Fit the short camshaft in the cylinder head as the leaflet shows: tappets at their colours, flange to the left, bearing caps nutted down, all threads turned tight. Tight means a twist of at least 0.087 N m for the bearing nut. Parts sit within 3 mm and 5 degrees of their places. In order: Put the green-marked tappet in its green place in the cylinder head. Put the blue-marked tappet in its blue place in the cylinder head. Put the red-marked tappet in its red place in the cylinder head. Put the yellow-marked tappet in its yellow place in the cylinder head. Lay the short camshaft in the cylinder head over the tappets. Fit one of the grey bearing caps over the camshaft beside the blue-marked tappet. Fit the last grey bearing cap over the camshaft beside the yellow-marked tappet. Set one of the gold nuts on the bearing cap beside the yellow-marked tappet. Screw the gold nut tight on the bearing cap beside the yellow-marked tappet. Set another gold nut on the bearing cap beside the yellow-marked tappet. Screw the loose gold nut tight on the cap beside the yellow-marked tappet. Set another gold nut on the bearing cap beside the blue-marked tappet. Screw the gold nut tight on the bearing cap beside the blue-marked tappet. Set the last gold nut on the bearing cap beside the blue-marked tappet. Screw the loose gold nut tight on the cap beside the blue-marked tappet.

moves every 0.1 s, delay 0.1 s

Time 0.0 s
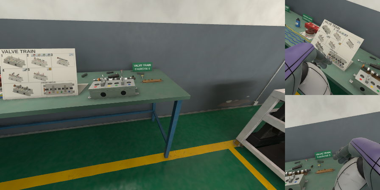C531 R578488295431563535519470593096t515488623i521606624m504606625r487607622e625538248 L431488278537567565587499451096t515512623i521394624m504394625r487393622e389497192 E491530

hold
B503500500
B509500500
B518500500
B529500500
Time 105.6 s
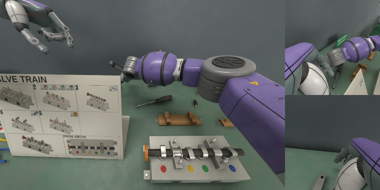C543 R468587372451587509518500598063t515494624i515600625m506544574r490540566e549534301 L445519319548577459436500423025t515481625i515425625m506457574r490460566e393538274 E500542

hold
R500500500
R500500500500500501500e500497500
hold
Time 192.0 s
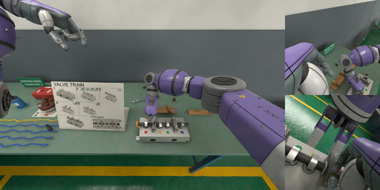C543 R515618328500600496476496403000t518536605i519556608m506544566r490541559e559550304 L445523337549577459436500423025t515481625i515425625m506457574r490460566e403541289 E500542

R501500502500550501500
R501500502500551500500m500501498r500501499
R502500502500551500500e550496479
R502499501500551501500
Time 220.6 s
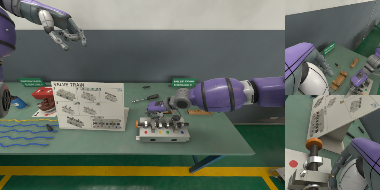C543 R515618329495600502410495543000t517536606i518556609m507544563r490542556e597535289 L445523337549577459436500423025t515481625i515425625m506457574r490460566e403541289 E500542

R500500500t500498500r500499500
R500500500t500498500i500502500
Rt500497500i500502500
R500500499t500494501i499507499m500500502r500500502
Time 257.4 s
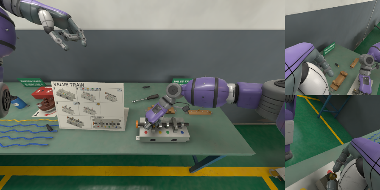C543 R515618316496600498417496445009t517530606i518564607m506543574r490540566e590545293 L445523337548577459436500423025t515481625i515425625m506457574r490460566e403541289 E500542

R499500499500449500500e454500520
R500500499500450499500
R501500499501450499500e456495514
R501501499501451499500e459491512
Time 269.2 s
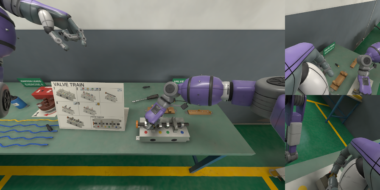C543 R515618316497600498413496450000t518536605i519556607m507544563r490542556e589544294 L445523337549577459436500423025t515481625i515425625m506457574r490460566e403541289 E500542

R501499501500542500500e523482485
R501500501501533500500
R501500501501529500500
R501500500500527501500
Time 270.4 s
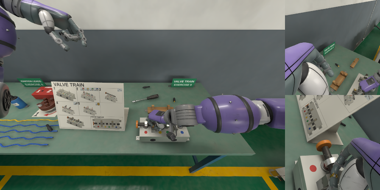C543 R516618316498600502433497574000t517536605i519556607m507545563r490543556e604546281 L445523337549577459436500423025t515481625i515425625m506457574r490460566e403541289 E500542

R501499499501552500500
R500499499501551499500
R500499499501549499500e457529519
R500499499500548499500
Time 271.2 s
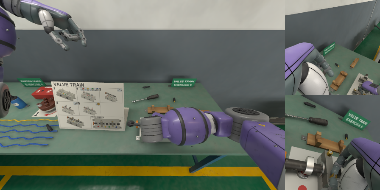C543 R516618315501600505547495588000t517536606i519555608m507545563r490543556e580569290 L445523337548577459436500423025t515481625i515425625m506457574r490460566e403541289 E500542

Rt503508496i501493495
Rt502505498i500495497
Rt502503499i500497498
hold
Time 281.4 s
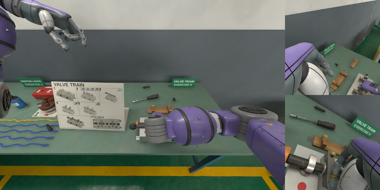C543 R516618315501600504525495597003t517533606i518557609m507545563r490542556e585566289 L445523337549577459436500423025t515481625i515425625m506457574r490460566e403541289 E500542

R500500500500451500500t500495501i499507500m500499506r500499505e541470481
R500499501500449501500t500498501i499505500r500499505
R500499501499449501500t501502500i500501500m500500506r500499506
R500500501499450501500m500500506r500499505e517465494
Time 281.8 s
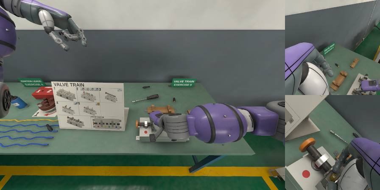C543 R516618316499600505459496591012t517528607i517564608m507544568r490541560e600554283 L445523337549577459436500423025t515481625i515425625m506457574r490460566e403541289 E500542

R499500501499453501500r500499504
R499499502500462501500
R499498502500471501500
R500499501499478501500
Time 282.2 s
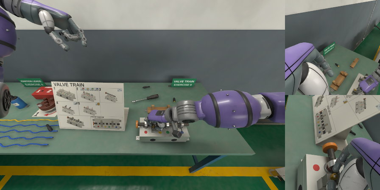C543 R515618316497600502412496548009t518530606i518565608m507544573r490540565e603540283 L445523337549577459436500423025t515481625i515425625m506457574r490460566e403541289 E500542

R500500502500480500500e486477513
R500500503500479500500e495501505
R499501500500474500500e503528498
R500500499499469500500
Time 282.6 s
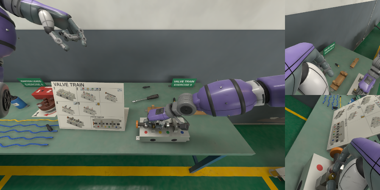C543 R515618316496600501402496520009t518530606i518565608m507544574r490540566e599532288 L445523337549577459436500423025t515481625i515425625m506457574r490460566e403541289 E500542

R500500498499466500500
R498499499500461501500
R497500499500454501500
R498500499500450500500e463511522
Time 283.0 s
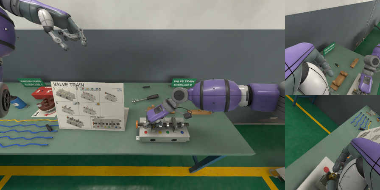C543 R515617316496600499404496473009t518530606i518565608m507544574r490540566e596543289 L445523337548577459436500423025t515481625i515425625m506457574r490460566e403540289 E500542

R499500499500449500500
R499500499500450500500e456502522
R499501499500449500500
R500501499501449499500e454497517
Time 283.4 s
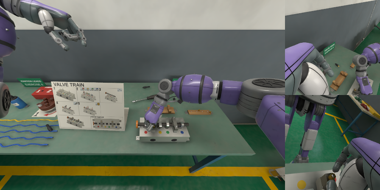C543 R514618315496600496444494417009t518530606i518565608m507544574r490540566e581547298 L445523337548577459436500423025t515481625i515425625m506457574r490460566e403541289 E500542

R501500499501450499500e456492514
R501500499501451499500
R501501499501455499500e466492508
R501501500501463499500
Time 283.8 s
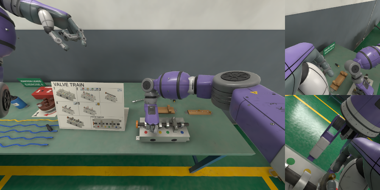C543 R515618315500600495510495401009t518530606i518565608m507544574r490540566e564545304 L445523337548577459436500423025t515481625i515425625m506457574r490460566e403541289 E500542

R501500500501473499500
R500501500500485500500
hold
hold
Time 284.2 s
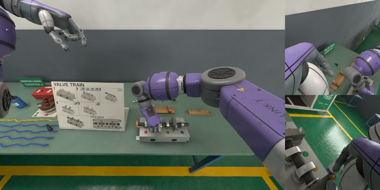C543 R515618315502600496549495413009t518530606i518565608m507544574r490540566e556544305 L445523337549577459436500423025t515481625i515425625m506457574r490460566e403541289 E500542

hold
Rt500504500i501495500
hold
Ri500495500
Rt499502500i500495500
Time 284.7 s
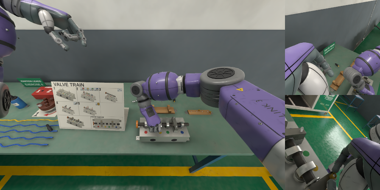C543 R515618315502600496549495413006t518532607i518562608m507544574r490540566e556544305 L445523337549577459436500423025t515481625i515425625m506457574r490460566e403541289 E500542

Ri500495500
Rt500502500i500500499
Rt500503500i500501499
Rt500503500
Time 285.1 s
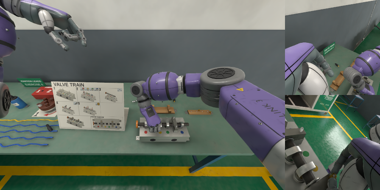C543 R515618315502600496549495413001t517535607i518558608m507544574r490540566e556544305 L445523337549577459436500423025t515481625i515425625m506457574r490460566e403541289 E500542

R500500500t500500499i500496499
Rt501503497i502492497m500500498r500501498
Rt501506495i502490495m500500497r500500497
Rt501507496i502491495m500500497
R500500501500505500500t501508496i501491495m500500497r500500497
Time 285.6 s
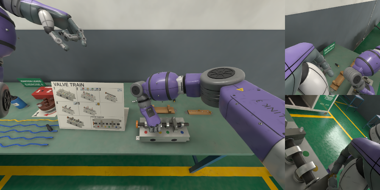C543 R515618314502600496549495413000t518536606i519557608m507544572r490541564e556544305 L445523337549577459436500423025t515481625i515425625m506457574r490460566e403541289 E500542

R500500501500513500500m500500497r500500497
R500500501500525500500m500500497e513502498
R500500501500536500500m500500497r500500497
R500500502500545500500
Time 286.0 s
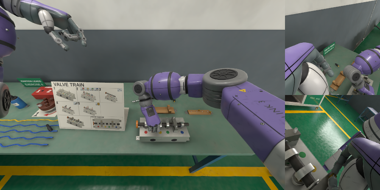C543 R515618315502600496539495408000t518536606i518557608m507544569r490540561e559544305 L445523337549577459436500423025t515481625i515425625m506457574r490460566e403541289 E500542

R500500502500549500500m500500497r500501497e537503491
R500500502500550500500
R501500502500551500500i502490495m500500497e544498485
R501500502500550500500m500501498r500501499
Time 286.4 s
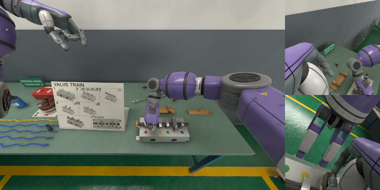C543 R514618315499600496477496403000t518536606i518557608m507544565r490541558e573546301 L445523337549577459436500423025t515481625i515425625m506457574r490460566e403541289 E500542

R501500501500551500500
R501500501500551500500e543493477
R502500501500551500500r499501499
R502500501500547501500e530483481
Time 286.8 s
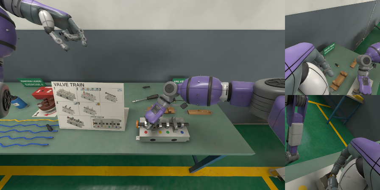C543 R515618316497600498414496448000t518536606i519557608m507545563r490542556e590544293 L445523337549577459436500423025t515481625i515425625m506457574r490460566e403541289 E500542

R501500501501538501500
R501500501501532500500
R501500501500529500500
R501500500500526500500e502481499
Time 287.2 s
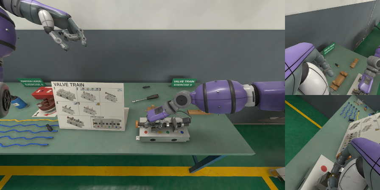C543 R515618316496600501400496503000t518536606i519556608m507545563r489543556e599537288 L445523337549577459436500423025t515481625i515425625m506457574r490460566e403541289 E500542

R500500498499524500500e508501493
R500500498499522500500e515524486
R500500499500523500500
R501500499500528500500
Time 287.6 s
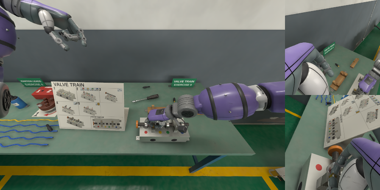C543 R515618316496600501407496536000t517536606i519556608m507545563r489543555e602536285 L445523337549577459436500423025t515481625i515425625m506457574r490460566e403541289 E500542

R501500499500538499500
R501500499500546500500
R501500499501550500500
R500500499501552500500e474535511
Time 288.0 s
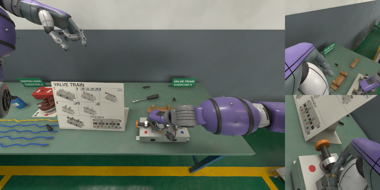C543 R516618316498600502429497570000t517536606i519556608m507545563r489543555e604551280 L445523337549577459436500423025t515481625i515425625m506457574r490460566e403541289 E500542

R500500499500552499500
R500500499500551499500
R499499499500549499500e454529518
R499499499500544499500
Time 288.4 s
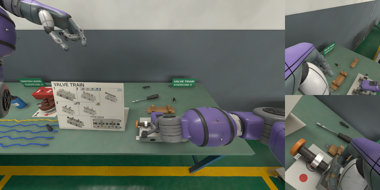C543 R516618316500600504500496600000t517536606i519556608m507545563r489543555e592564285 L445523337548577459436500423025t515481625i515425625m506457574r490460566e403541289 E500542

R499499499500534499500e465516511
R499499499500523499500e476505509
R499499500499511499500
hold
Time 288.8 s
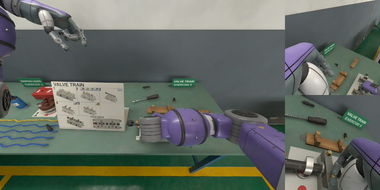C543 R516618315502600505548495588000t517535606i519556609m507545563r489543555e579571289 L445523337548577459436500423025t515481625i515425625m506457574r490460566e403541289 E500542

hold
hold
R499499500500498499500t501505498i501495497
R499499500500495499500t500501500i500499500
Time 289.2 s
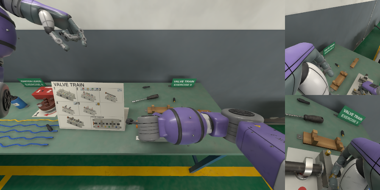C543 R516618315502600504551495586000t517535606i519556609m507545563r489543555e577571290 L445523337549577459436500423025t515481625i515425625m506457574r490460566e403541289 E500542

R500499500499488499500t500499500i500501500
R500499501499480500500t500498500i500502500
R500500501499468500500t500497500i500502499e530479495
R500500501499460500500t500497501i500503500
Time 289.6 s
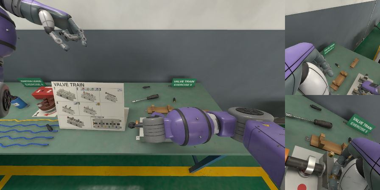C543 R516618315501600505532495595003t517533606i519557609m507545563r489543555e582569289 L445523337549577459436500423025t515481625i515425625m506457574r490460566e403541289 E500542

R501500501500453500500t500494500i499507500m500499504r500499503
R501500500500450500500m500498507r501498506e542470481
R500500500500449500500t501498499i499504499m500498508r501497507
R500500500499450500500t501502500m499500506r501499506
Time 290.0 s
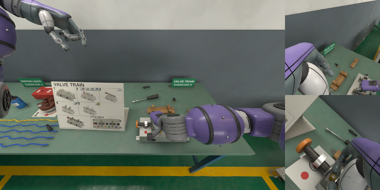C543 R516618316499600505467495594011t517528606i518564609m507543568r490541560e597558284 L445523337549577459436500423025t515481625i515425625m506457574r490460566e403541289 E500542

R500500500499451500500m499501504r500500505e516465495
R499500501499452501500m500501503
R499499502499461501500m500500502
R499498502499471501500i500499500
